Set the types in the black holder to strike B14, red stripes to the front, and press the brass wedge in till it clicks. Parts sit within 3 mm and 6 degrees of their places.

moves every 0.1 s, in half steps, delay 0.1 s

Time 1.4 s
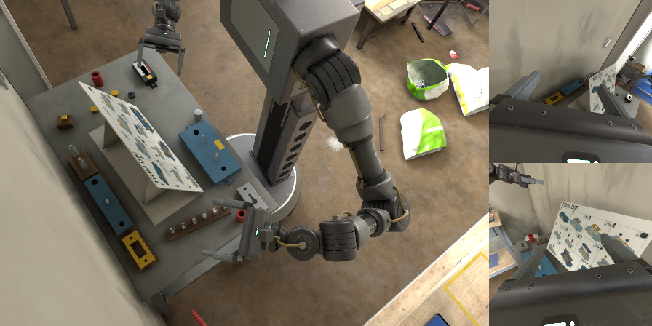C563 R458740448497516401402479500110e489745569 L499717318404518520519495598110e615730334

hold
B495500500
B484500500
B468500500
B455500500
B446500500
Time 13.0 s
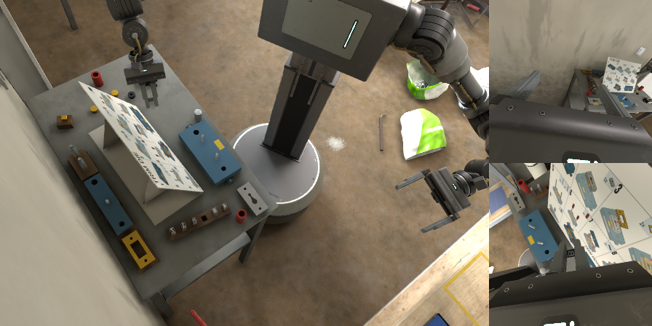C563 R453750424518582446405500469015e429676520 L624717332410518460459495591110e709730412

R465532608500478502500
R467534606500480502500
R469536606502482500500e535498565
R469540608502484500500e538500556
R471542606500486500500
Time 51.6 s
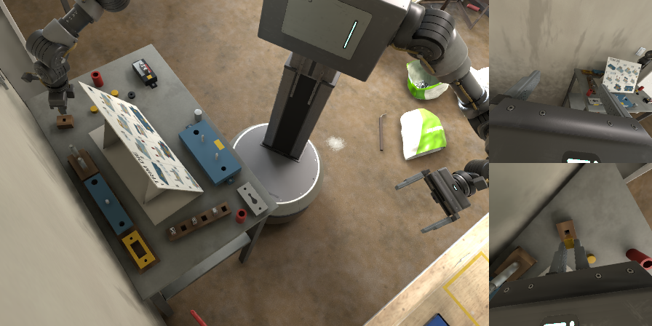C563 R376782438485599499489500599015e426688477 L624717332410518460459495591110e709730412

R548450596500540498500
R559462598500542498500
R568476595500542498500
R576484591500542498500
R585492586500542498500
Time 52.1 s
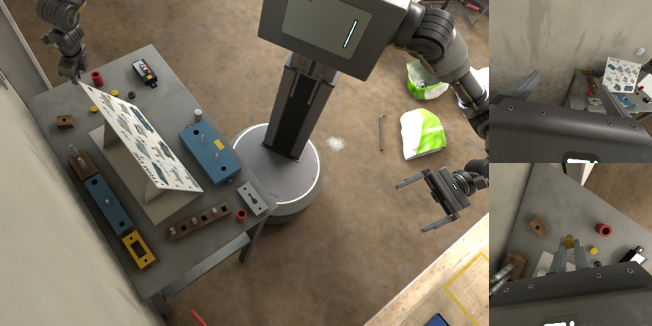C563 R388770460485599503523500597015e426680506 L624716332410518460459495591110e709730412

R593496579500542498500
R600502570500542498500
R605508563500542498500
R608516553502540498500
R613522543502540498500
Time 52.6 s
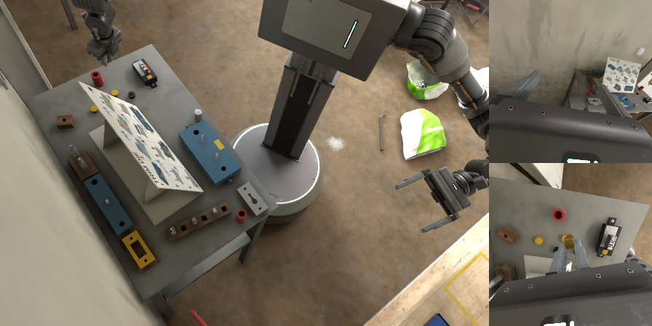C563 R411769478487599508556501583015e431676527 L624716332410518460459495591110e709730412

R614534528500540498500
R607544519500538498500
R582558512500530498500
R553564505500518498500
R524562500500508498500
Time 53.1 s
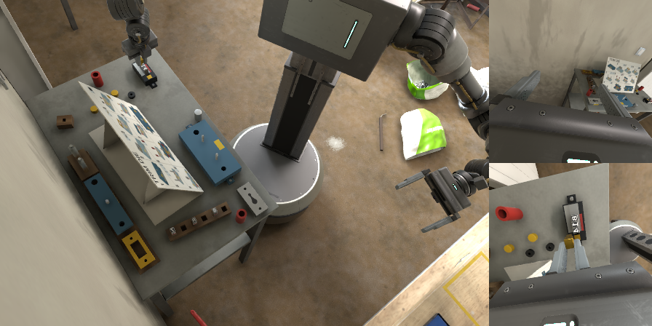C563 R437778485490599511579501561015e431677527 L624717332410518460459495591110e709730412

R508548499
R500526502
hold
R500500502
hold
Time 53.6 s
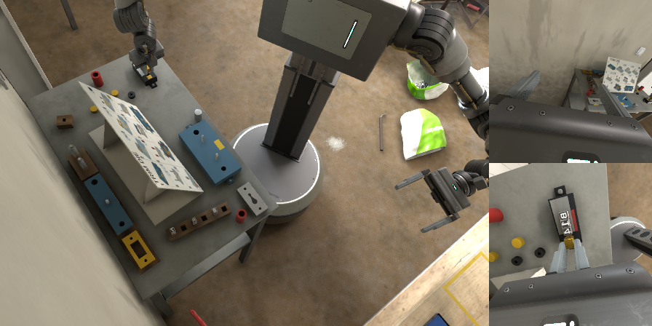C563 R440788485492599512581500558015e430681523 L624717332410518460459495591110e709730412

hold
R498504500502500502500
R496508502
R496512502
R498514500
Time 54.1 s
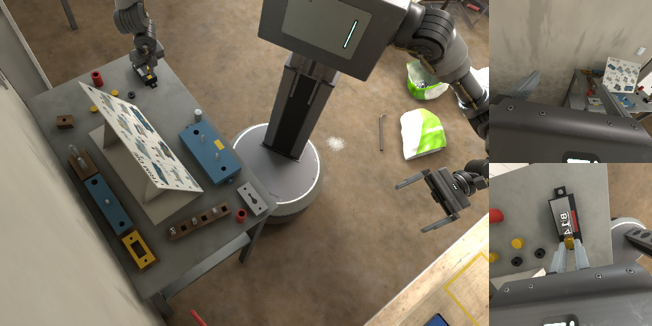C563 R439789486491599512581500558015e430682522 L624717332410518460459495591110e709730412

R498518502
R498522502
R498522502
R498520502
R498518502500500500500
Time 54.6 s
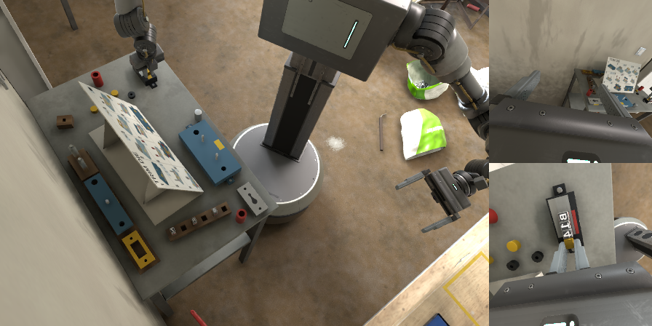C563 R439794486491599512581500559015e429684520 L624717332410518460459495591110e709730412

R498518502
R496522502
R496528502498500498500
R496528504
hold
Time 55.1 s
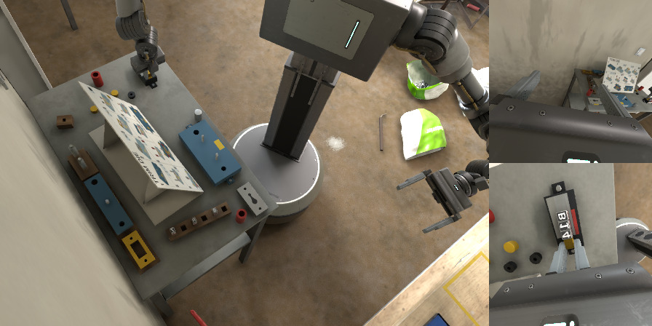C563 R439795485490599512581501559015e429685519 L625717332410518460459495591110e709730412

hold
hold
hold
R496512504
R496502502502500500500
R496498502
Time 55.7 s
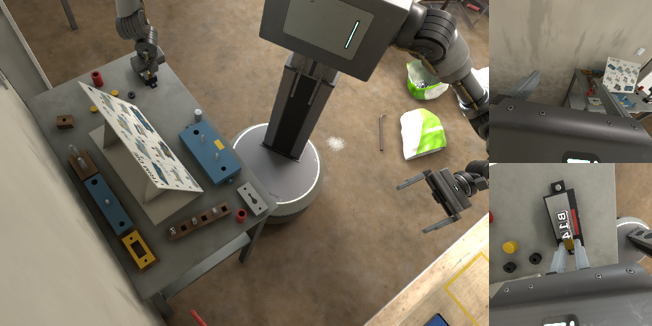C563 R439796485491599512581501558015e429685519 L625717332410518460459495591110e709730412

R496496502
hold
hold
R498496500500500500500
R500496498
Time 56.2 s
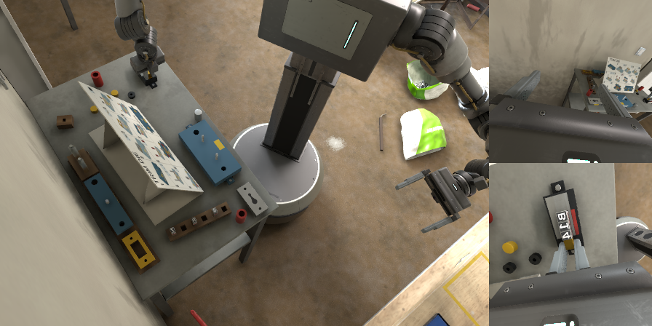C563 R439796485491599512581500558015e429685519 L624717332410518460459495591110e709730412

hold
hold
hold
R500496498500500500513
hold
hold
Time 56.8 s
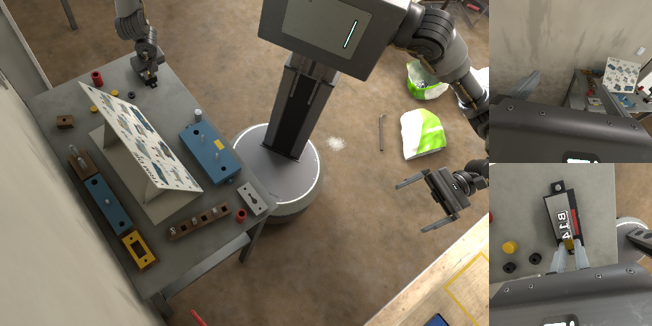C563 R439796485491599512581500558015e429685519 L624716332410518460459495591110e709730412

hold
hold
hold
R500498502
R500488502
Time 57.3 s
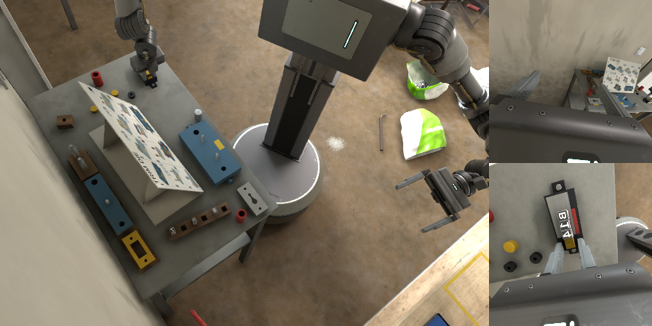C563 R439795485491599512581500558028e429685519 L624717332410518460459495591110e709730412

R500474500
R498460502
R495450507
R480436516496498498500
R466424526494496497540
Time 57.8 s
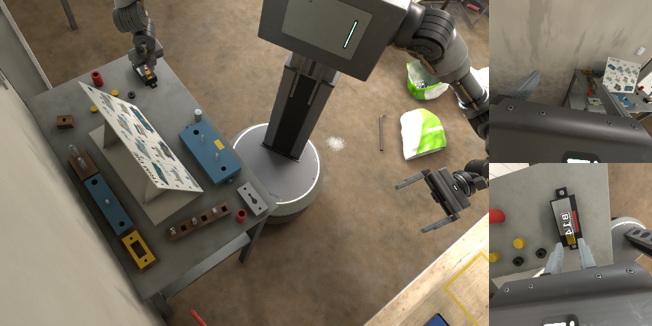C563 R439786486491599512581500559028e430681523 L624717332410518460459495591110e709730412

R457416527496494496540
R455414517500492498540
R465430490502490502531
R478454464504488504500
R493482448504490504500
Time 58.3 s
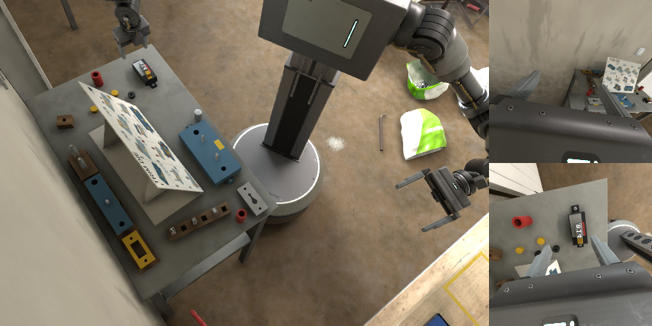C563 R429767489492599509577501564077e435671536 L624716333410518460459495591110e709730412

R501498450504492502500
R503504470
R503502490
hold
hold
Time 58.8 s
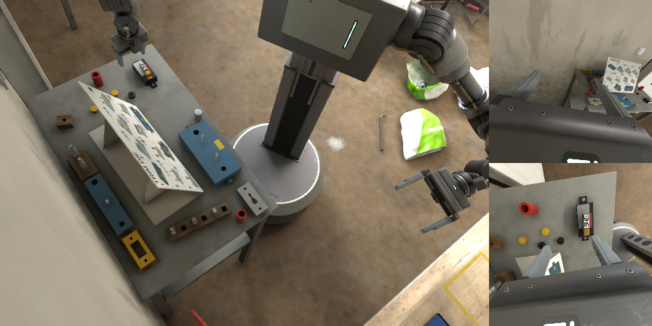C563 R429766481490599511574500567077e432675528 L624717332410518460459495591110e709730412

hold
R500502498
hold
hold
hold
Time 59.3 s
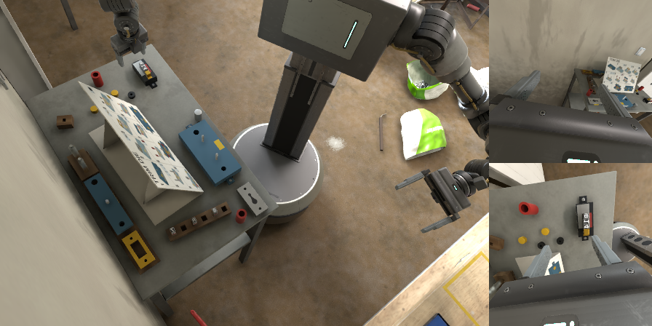C563 R429766481490599511574500567077e431675528 L624717332410518460459495591110e709730412

hold
hold
hold
hold
hold
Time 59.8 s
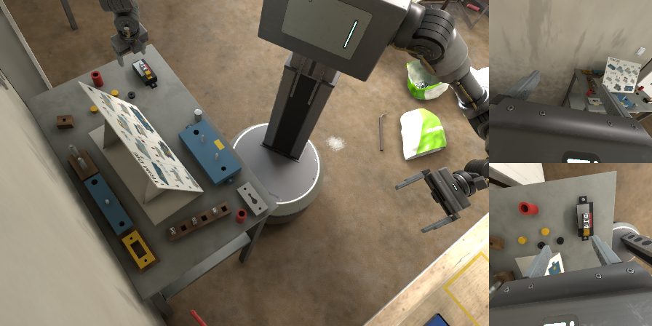C563 R429766481490599511574500567077e431675528 L624717332410518460459495591110e709730412

hold
hold
hold
hold
hold
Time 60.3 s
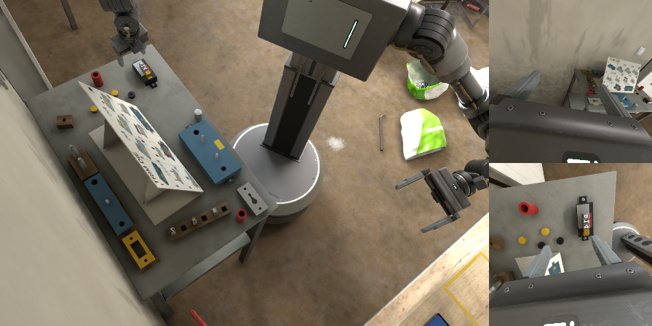C563 R429766481490599511574500567077e431675528 L624717332410518460459495591110e709730412

done
